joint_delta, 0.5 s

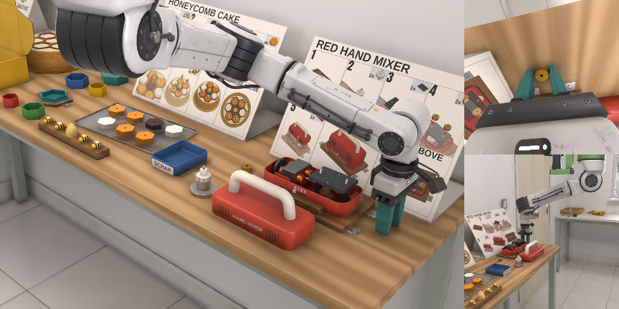R joints -20 71 107 91 110 74 12, 834 -201 12, 0 0 -100, -100 -2 0, 33. Torso joints 532. Base. Camera -162 -635 722, 67 57 -48, 66 -75 3

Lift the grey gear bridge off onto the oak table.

R492522486529483520489502 B500500500
